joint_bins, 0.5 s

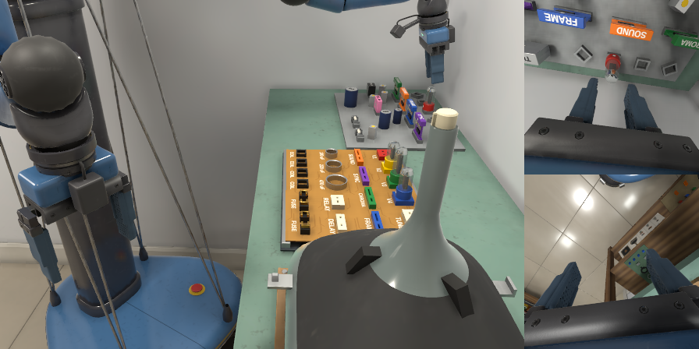R joints 17 -9 121 0 -113 -9, 357 -301 862, 0 0 -100, 14 99 0, 94. L joints 42 36 59 3 -83 -13, 539 612 860, 18 9 -98, -48 88 0, 40. Torso joints 698. Base. Camera 782 -547 1221, -48 72 -51, 84 55 -2

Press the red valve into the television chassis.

128 128 128 128 128 128 255 127 131 114 127 138 130 108 128 128 128 128
